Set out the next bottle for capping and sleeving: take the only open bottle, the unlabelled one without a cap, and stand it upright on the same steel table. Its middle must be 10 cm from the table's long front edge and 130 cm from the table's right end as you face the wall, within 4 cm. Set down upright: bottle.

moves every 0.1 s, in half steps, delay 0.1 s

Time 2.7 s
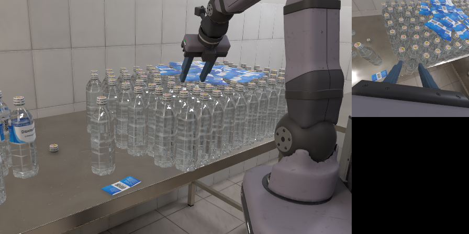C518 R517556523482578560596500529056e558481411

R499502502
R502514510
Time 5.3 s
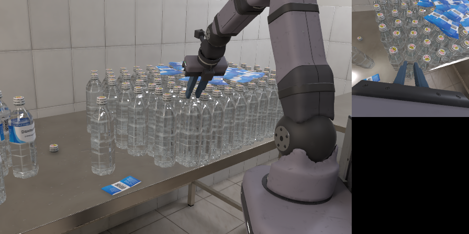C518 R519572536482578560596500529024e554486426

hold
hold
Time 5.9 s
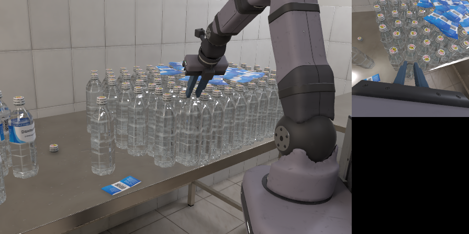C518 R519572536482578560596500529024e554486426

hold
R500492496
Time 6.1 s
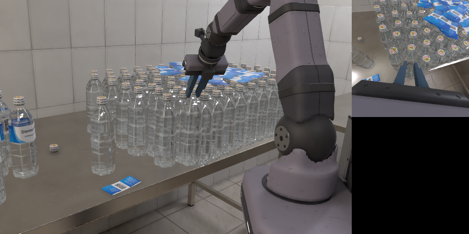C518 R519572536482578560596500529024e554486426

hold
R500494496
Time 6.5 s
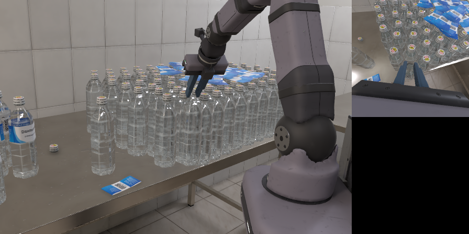C518 R519572535481578560595500530024e554485425

R485494447500494500500
R472492432500490500500
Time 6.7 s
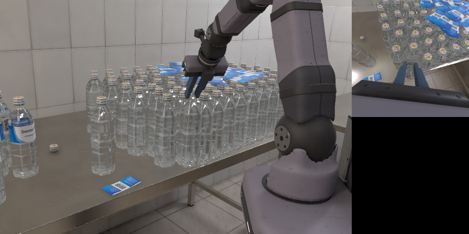C518 R517572530480578560595500532024e555484421

R452496423500484500500
R433494421500478500500
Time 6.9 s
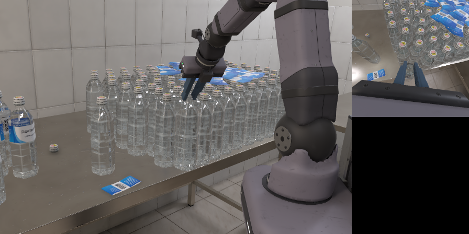C518 R512572522477577559593500537024e555482416

R421496427500476500500
R411494435500476500500
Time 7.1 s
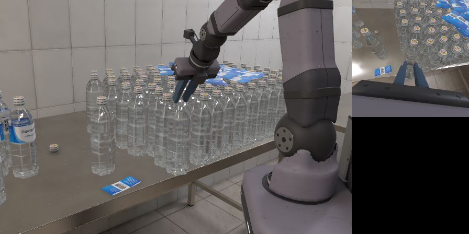C518 R503572513472578556589500545024e555482413

R405494444500476500500
R402494451502474501500
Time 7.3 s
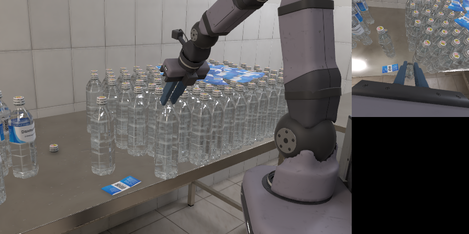C518 R493572507467578553585500553024e554482412

R399494456502474501500
R398494458501476503500
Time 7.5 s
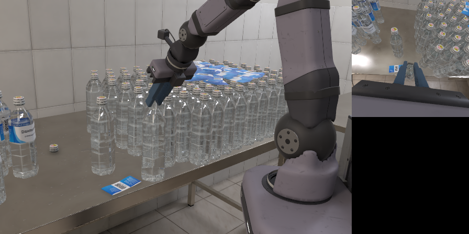C518 R482572502462578550579500561024e552482413

R397494460499478502500
R396494464502478501500
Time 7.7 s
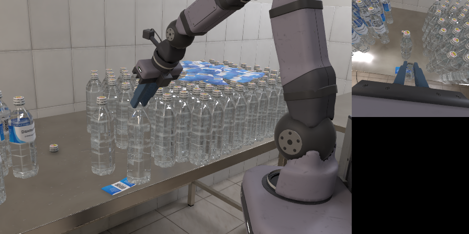C518 R470572498457578546574500568024e548483415

R398494464502478501500
R395492465501480503500
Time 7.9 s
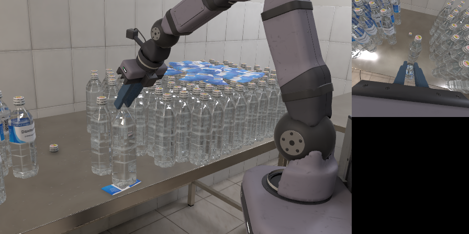C518 R458572494454578542568500574024e543485417

R396492464501482503500
R399492467502482501500
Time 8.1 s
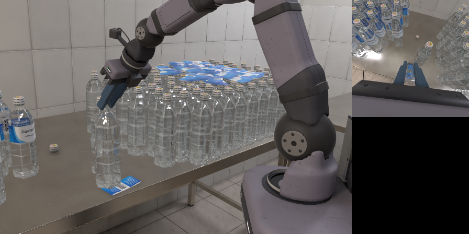C518 R447572490451578539562500578024e538487419

R410496470502484501500
R424498474501486503500
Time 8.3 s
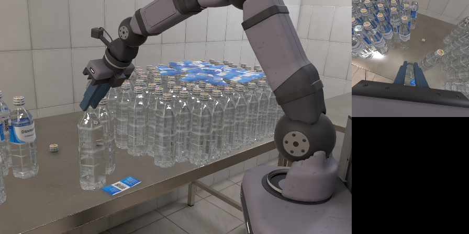C518 R436572487450579536557500582024e532490420

R441502480503490503500
R456504486501494503500
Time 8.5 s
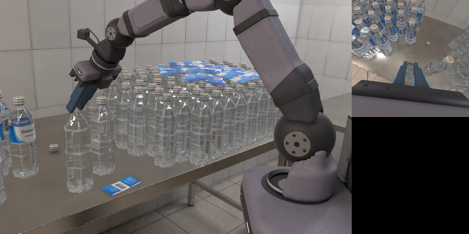C518 R430573485448578534555500584024e530491421

R471510491500496500500
R483510494500496500500
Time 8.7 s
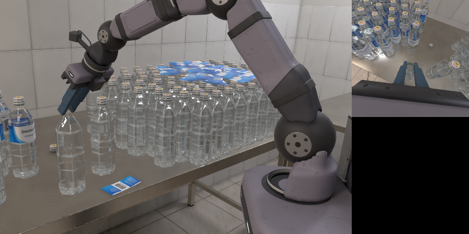C518 R425575484447578533553500585024e525495422

R495512498
R502512496501500503500
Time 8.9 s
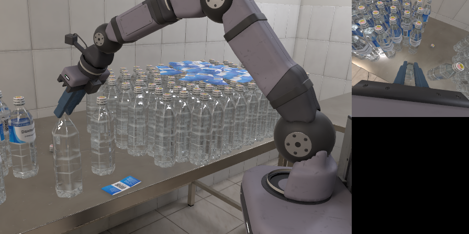C518 R424577484446578532552500586024e524496422

R503510497
R503504499
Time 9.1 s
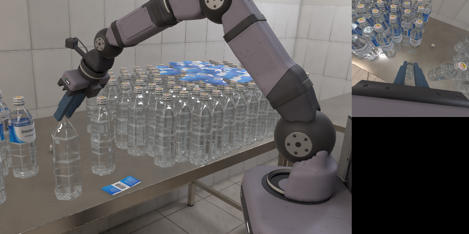C518 R424579483446577533552500585024e523496422

R504500500
hold
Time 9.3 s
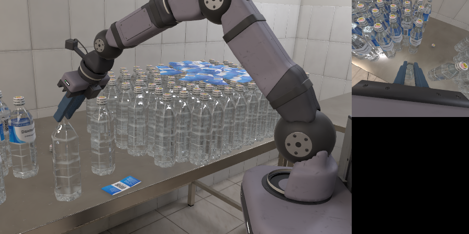C518 R424579483446577533552500585024e523496423

hold
hold
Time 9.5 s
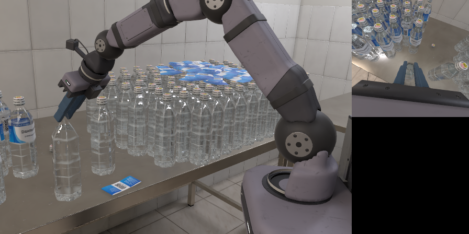C518 R424579483446577533552500585024e524496423

R502504501501500498536
R502502501501500498540
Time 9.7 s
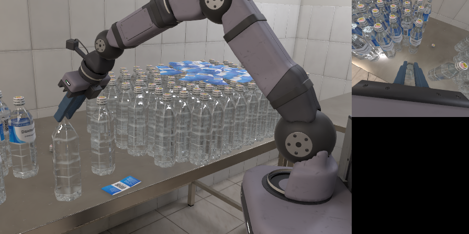C518 R424579483446577533552500585028e523496423

R503502499500500500540
R501502498500500500511
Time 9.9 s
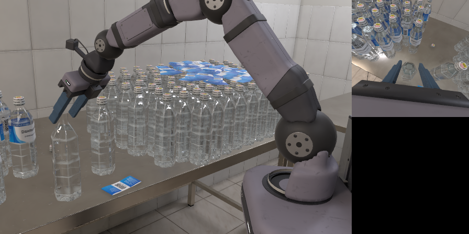C518 R424579483446577533552500585068e523496423

hold
R501500498
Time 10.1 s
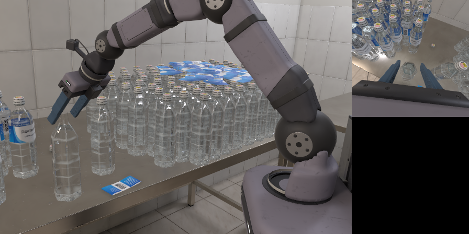C518 R424579483446577533552500585070e523496423

R506492496
R515480491
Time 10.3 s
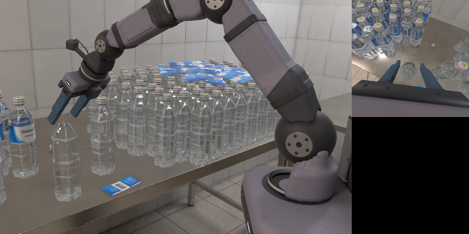C518 R424579483446577533552500585070e524496423

R526462486
R536450479
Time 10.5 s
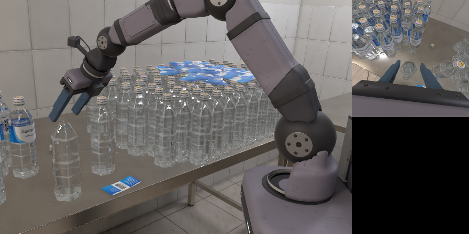C518 R427575481446577533552500585070e527493420

R539442476
R543438473
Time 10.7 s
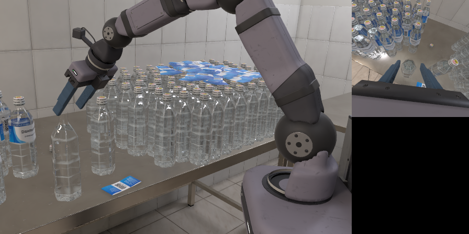C518 R431570480446577533552500585070e530491419

R543438473
R543440473
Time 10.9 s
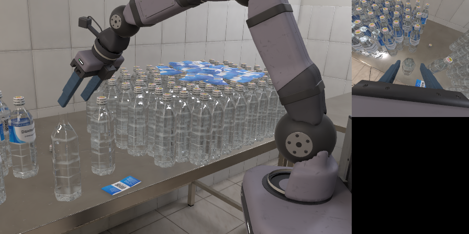C518 R436561476446577533552500585070e538486414

R533456480
R518472489
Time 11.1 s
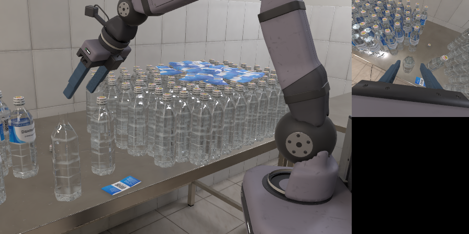C518 R440556474446577533552500585070e541485412

R506490496
hold
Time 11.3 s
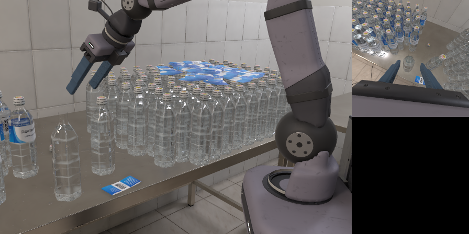C518 R441554473446577533552500585070e544483410

hold
hold
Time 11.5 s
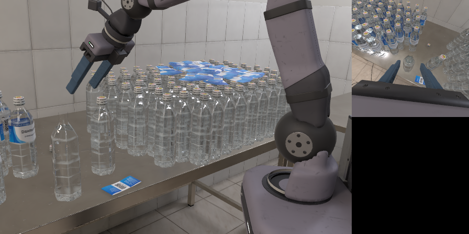C518 R441554473446577533552500585070e544483410

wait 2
R499500502
R499500502
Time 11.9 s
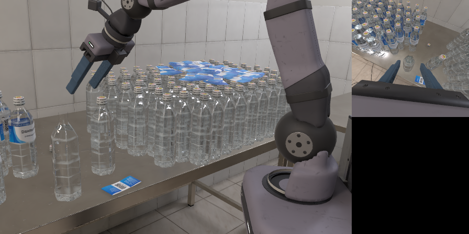C518 R441554473446577533552500585070e544483410

R499502502
hold
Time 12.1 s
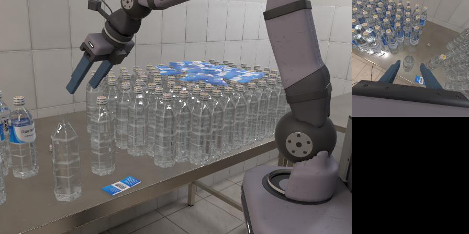C518 R441554473446577533552500585070e544484411

R500500500
hold
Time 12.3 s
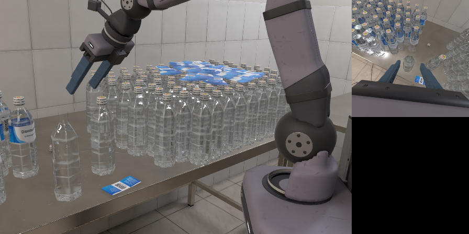C518 R441555473446577533552500585070e544484411

hold
hold
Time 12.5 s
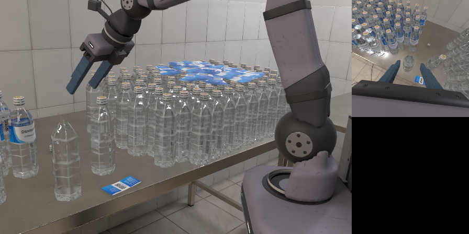C518 R441555473446577533552500585070e544484411

hold
hold
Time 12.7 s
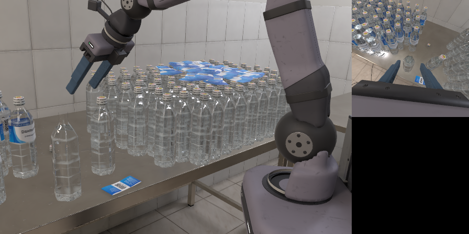C518 R441555473446577533552500585070e544484411

hold
hold
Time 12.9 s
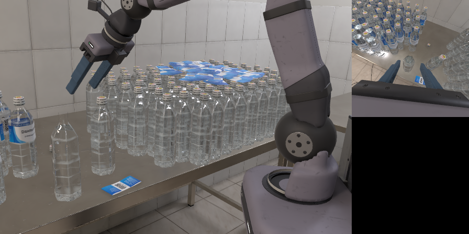C518 R441555473446577533552500585070e544484411

done
